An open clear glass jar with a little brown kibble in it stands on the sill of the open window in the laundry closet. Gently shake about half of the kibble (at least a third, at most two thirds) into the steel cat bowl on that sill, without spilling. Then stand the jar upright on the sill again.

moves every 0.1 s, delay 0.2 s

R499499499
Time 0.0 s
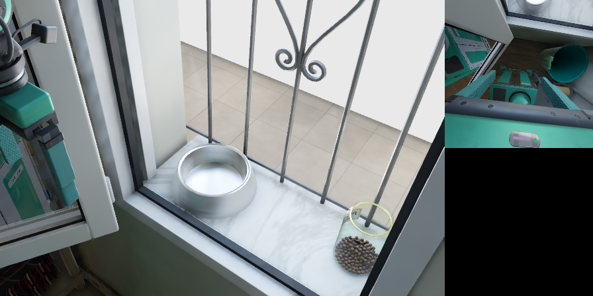C544 R434623361500600500581500441128e389548265

R499499499
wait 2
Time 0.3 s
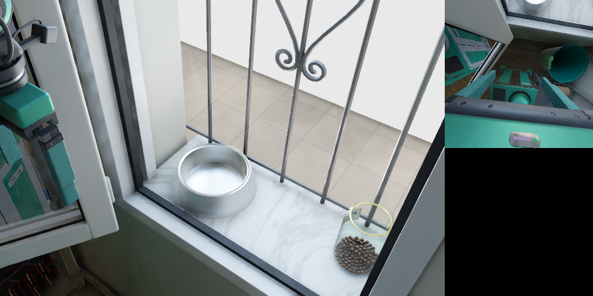C544 R433622361500600500581500441128e389548265

hold
hold
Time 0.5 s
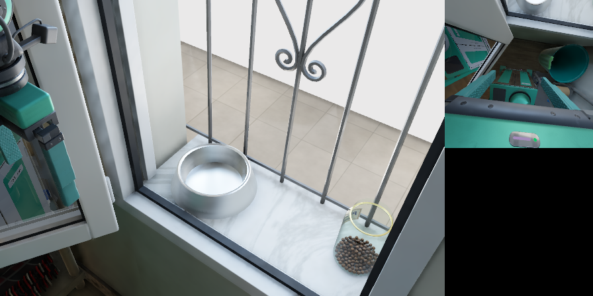C544 R433623361500600500581500441128e389548265

hold
hold
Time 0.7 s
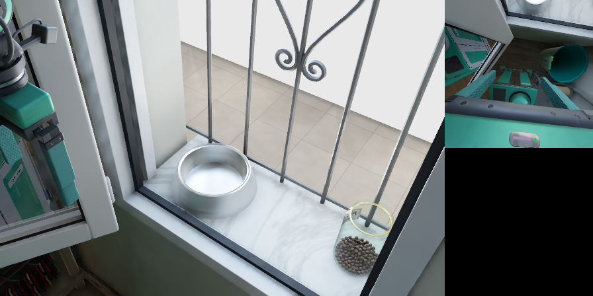C544 R433623361500600500581500441128e389548265

hold
hold
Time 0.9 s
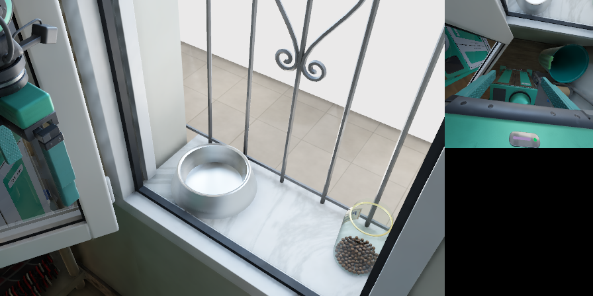C544 R433623361500600500581500441128e389548265

hold
hold
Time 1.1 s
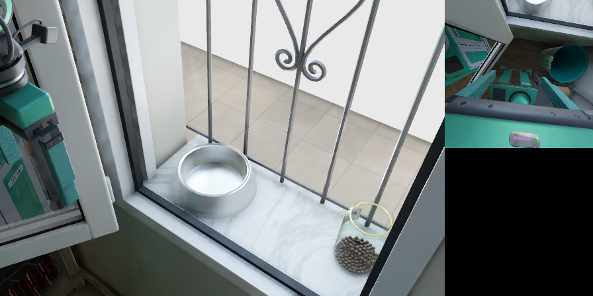C544 R433623361500600500581500441128e389548265

hold
hold
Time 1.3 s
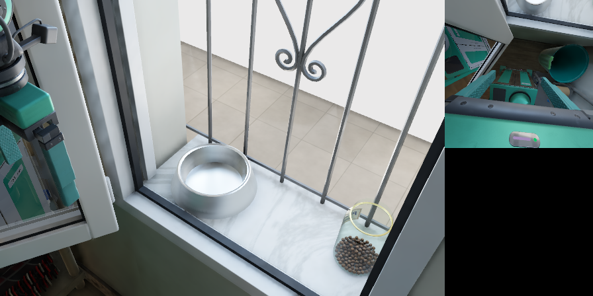C544 R433623361500600500581500441128e389548265

hold
hold
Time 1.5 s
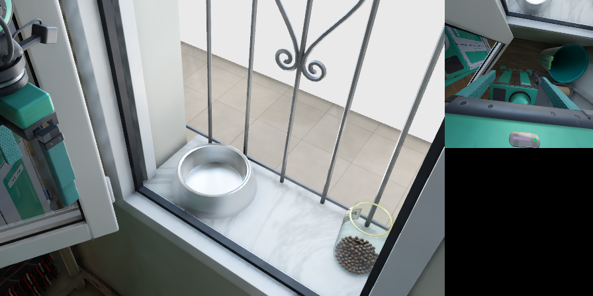C544 R433623361500600500581500441128e389548265

hold
hold
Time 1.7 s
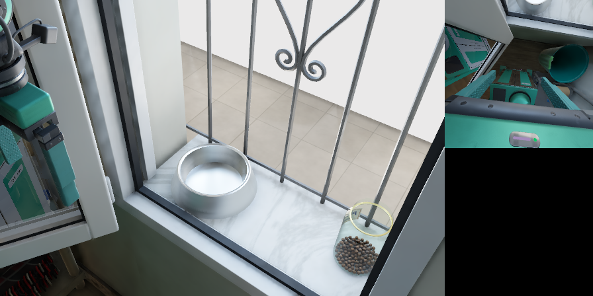C544 R433623361500600500581500441128e389548265

hold
hold
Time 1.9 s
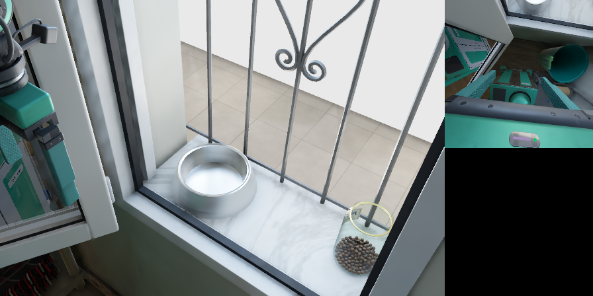C544 R433623361500600500581500441128e389548265

hold
hold
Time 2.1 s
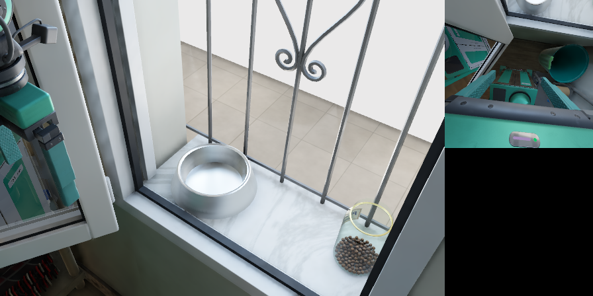C544 R433623361500600500581500441128e389548265

R503501496501500499500
R509504492501501498500
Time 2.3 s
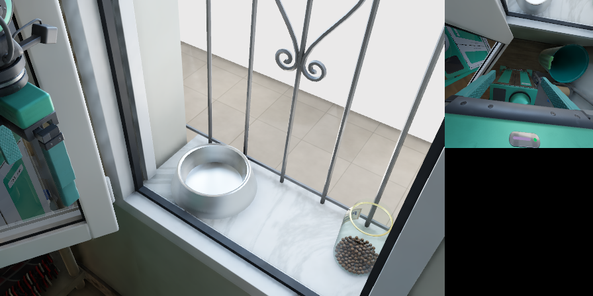C544 R433623361500600500581500441128e389548265

R517509487502503496500
R526515485503504494500
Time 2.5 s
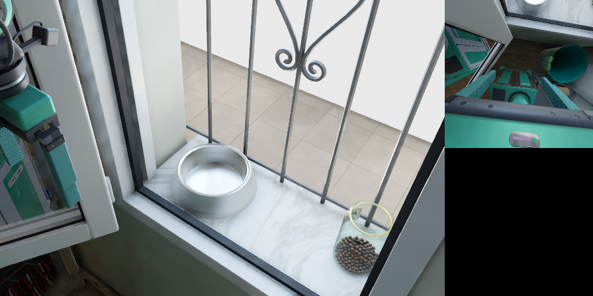C544 R435623360501600500581500441128e389548264

R537519484505506491500
R545523486506508489500
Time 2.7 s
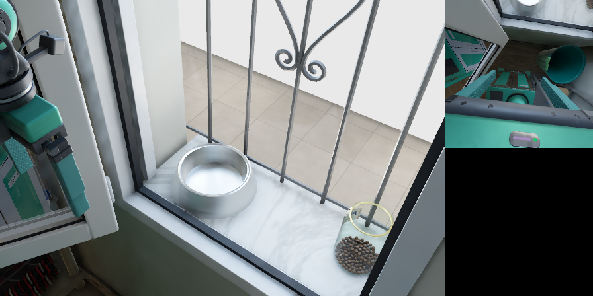C544 R439626357504600502579498439128e387549263

R549525490507509486500
R551525497508509485500
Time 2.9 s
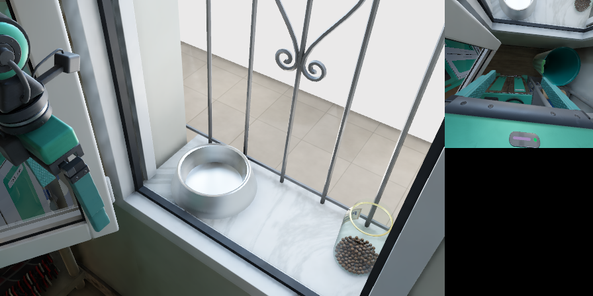C544 R448631355511599506576496435128e384549262

R549522502508510485500
R548521505508510485500
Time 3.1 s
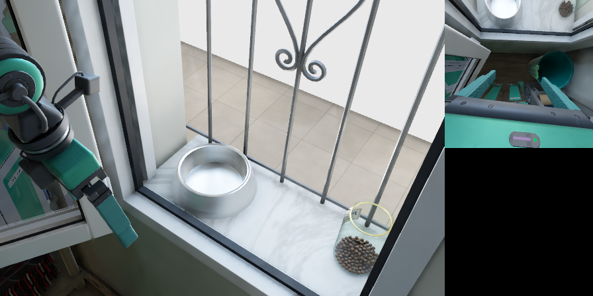C544 R456635353518598509572493431128e383549262

R547520508508510484500
R547520511508510484500
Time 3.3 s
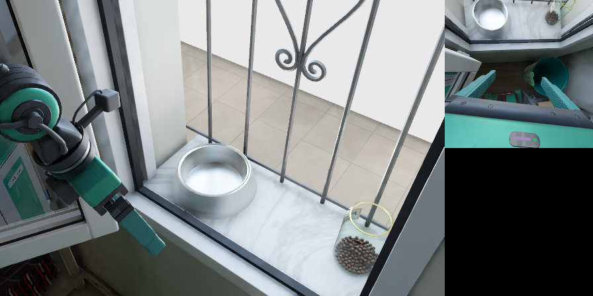C544 R470642354532594514564489424128e383549264

R545519513508510484500
R546519515509510484500
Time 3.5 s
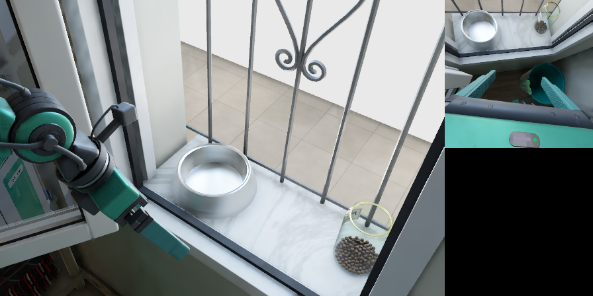C544 R480646356543589516557487419128e385548267

R545517515508510484500
R545517516508510485500
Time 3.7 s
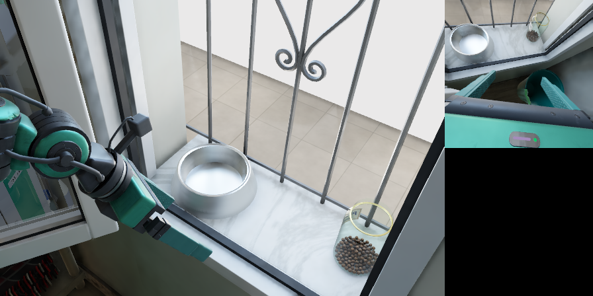C544 R490651360554582518549486414128e389547273

R544518517508509485500
R545517517509509484500
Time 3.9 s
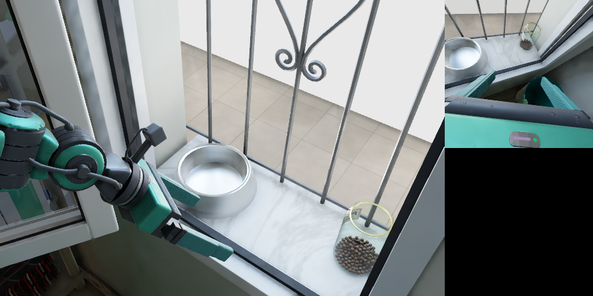C544 R500655363564575518541486410128e394546282

R545517518509510484500
R546517518508510485500
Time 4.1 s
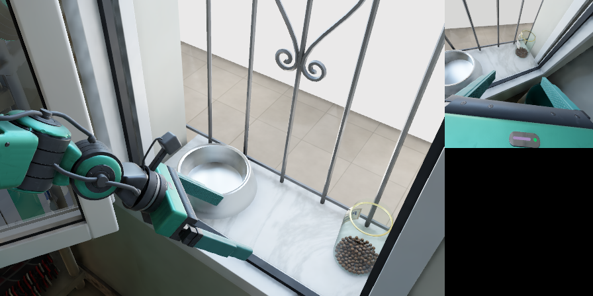C544 R510659367572567517533488406128e400547292

R548519519508509485500
R547518516508509485500
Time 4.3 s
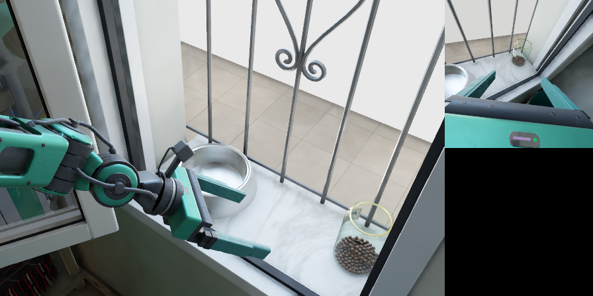C544 R520662371580557515525491404128e408549305

R541516513506508487500
R534513510505506490500
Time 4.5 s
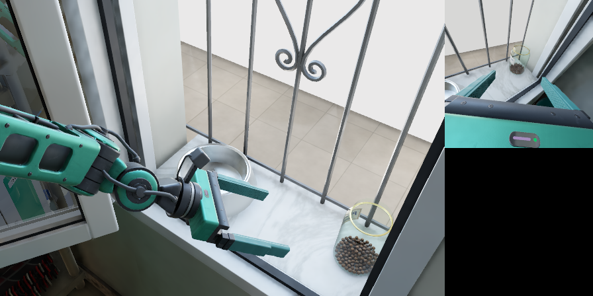C544 R530667375587548513517495402128e417553319

R525509506504504493500
R515505502502502496500
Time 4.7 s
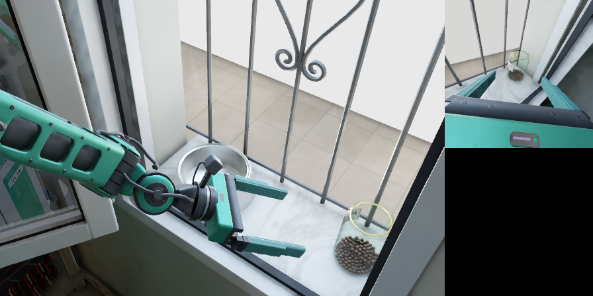C544 R539670377591540509511497401128e424560332

R506501500
R501500499501500499500
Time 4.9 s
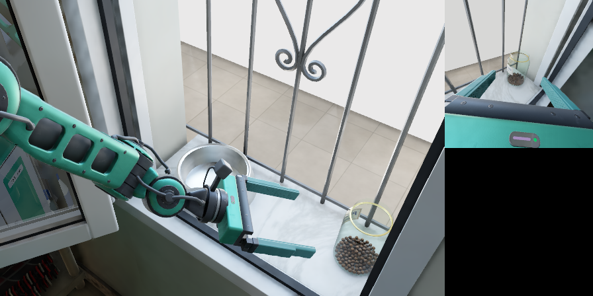C544 R543672378593537508509499400128e428565339

hold
R499499500
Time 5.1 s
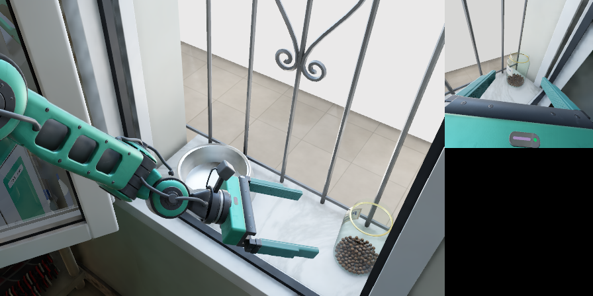C544 R545672378593535508508500400128e429566340

hold
hold
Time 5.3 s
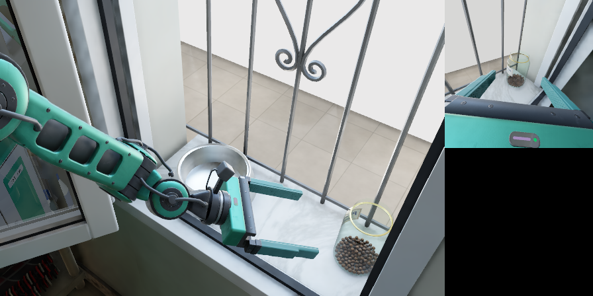C544 R545673378593535508508500400128e430567341

R499498499
R498497499
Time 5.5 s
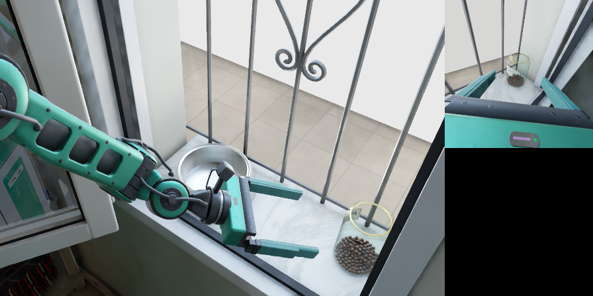C544 R545673379593535508509500400128e430567341

hold
hold
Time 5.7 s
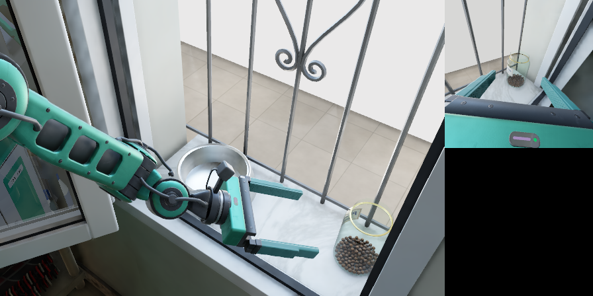C544 R545672378593535508509500400128e429567341

hold
R503501500500500500491
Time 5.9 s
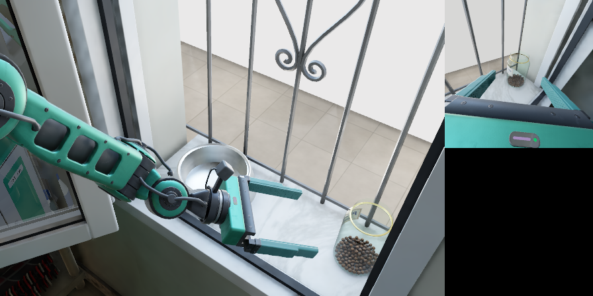C544 R544672379593535508509500400128e429566340

R507503500
R513507501500501499500
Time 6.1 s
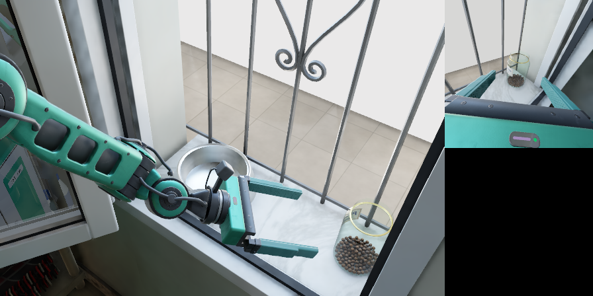C544 R544672379593535508509500400128e429566340

R518509503500501497500
R526513504500501496500
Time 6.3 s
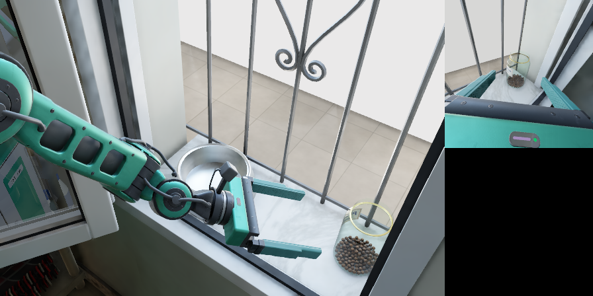C544 R547673379593535508508500400128e430567341

R532513502500501495500
R537514501501502494500
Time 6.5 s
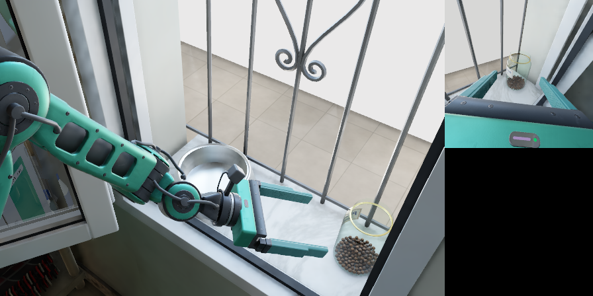C544 R551676380594533507507500400119e433570345

R537513501501502495500
R535512501500501497500
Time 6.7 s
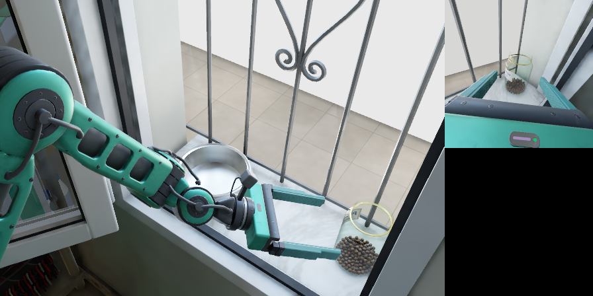C544 R559679381595529506506500400119e438576349

R533510500500500498500
R528509501
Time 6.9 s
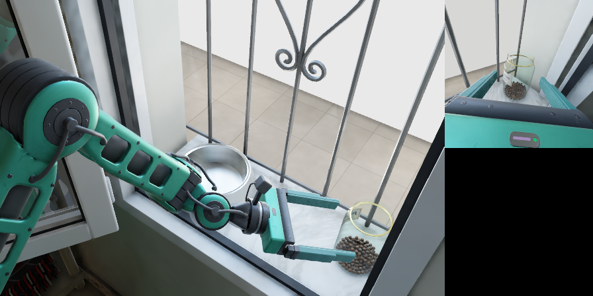C544 R567683381596526504505500400119e443582353

R521506500
R515503500
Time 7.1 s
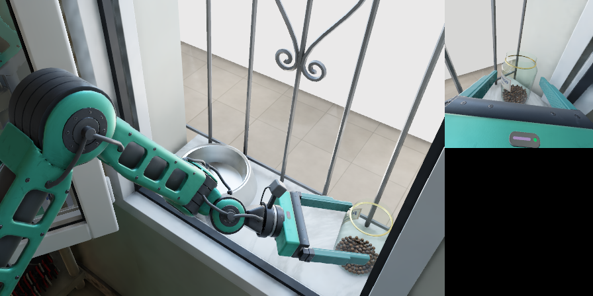C544 R575685382597525504504500400119e448587355

R509502499
R504500499
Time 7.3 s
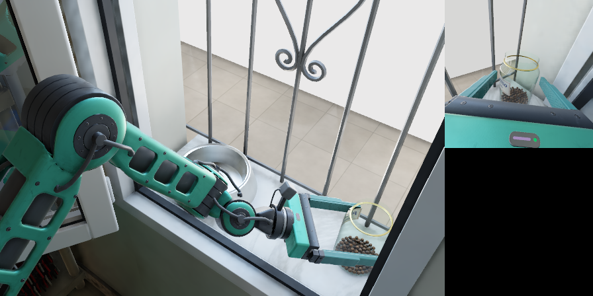C544 R578686382597525504505500400119e451590355

hold
hold
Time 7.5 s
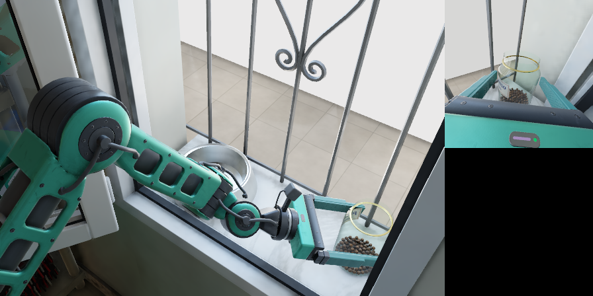C544 R581687382597525505505500400119e453591355

R498498500500500500460
R499498500500500500460
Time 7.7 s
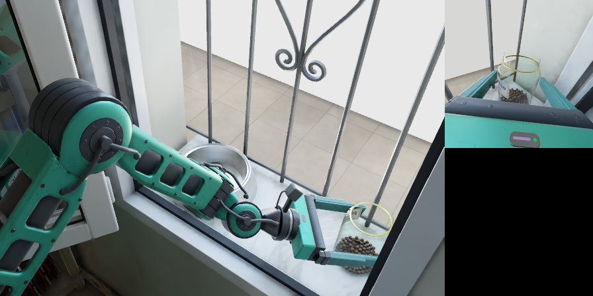C544 R581687382597525505505500400119e453591355

R499498499500500500460
R499499499500500500460
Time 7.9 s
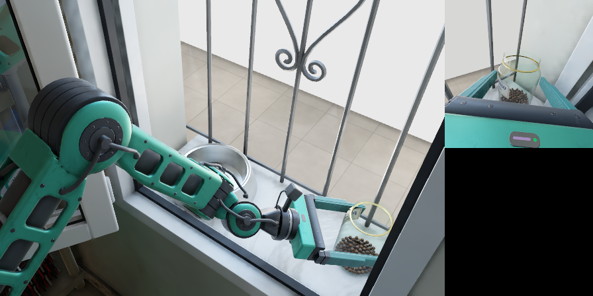C544 R581687382597525505505500400119e453591355

R499499499500500500490
R499499499500500500490
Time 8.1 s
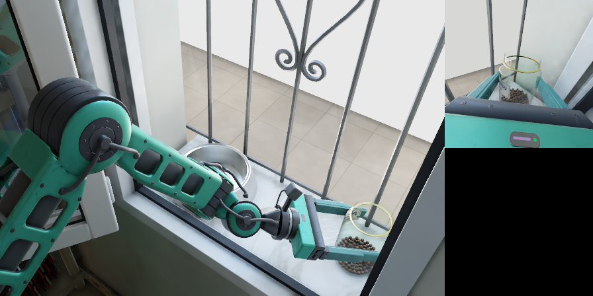C544 R581687382597525505505500400099e453591355

R499499499500500500490
hold
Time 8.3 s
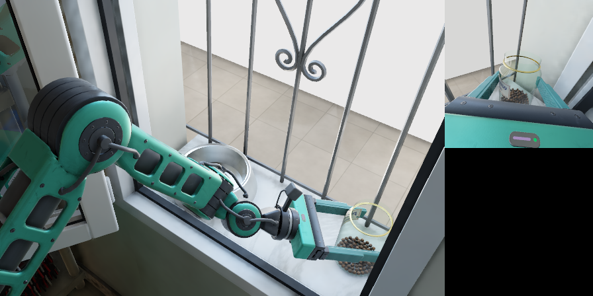C544 R581687382597525505505500400099e453591355

hold
hold
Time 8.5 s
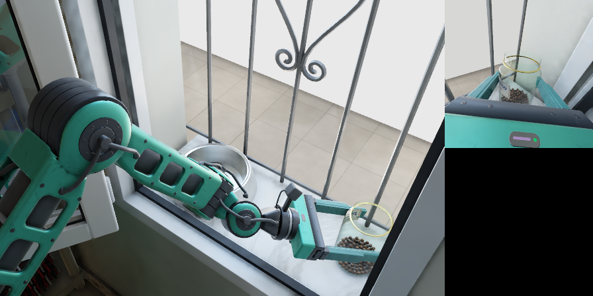C544 R581687382597525505505500400099e453591355

hold
hold
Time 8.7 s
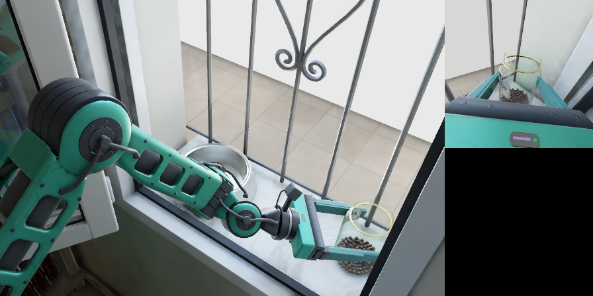C544 R581687382597525505505500400099e453591355

R499495499
R499490499
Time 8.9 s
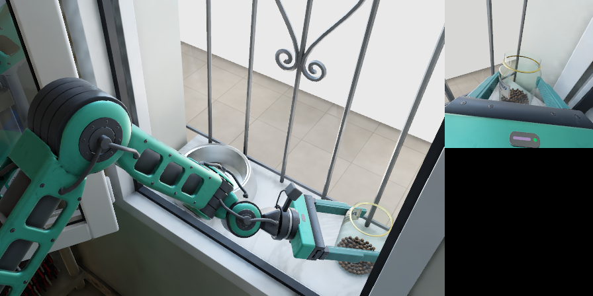C544 R581687382597525505505500400099e453591355

R497480501500499499500
R493473504498498498500
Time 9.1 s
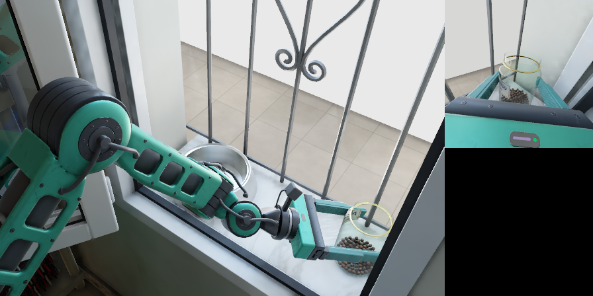C544 R581687382597525505505500400099e453591355

R488472508494495496500
R484475511491492495500
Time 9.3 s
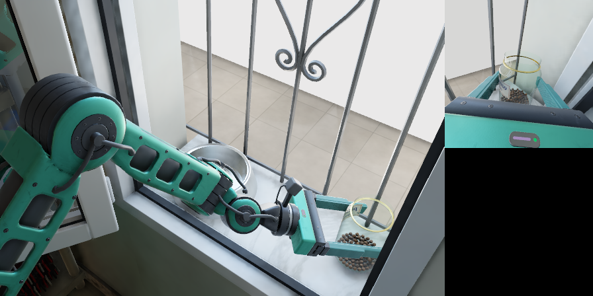C544 R580682383597525506506499400099e451588354

R481480515489489493500
R477483518487488493500
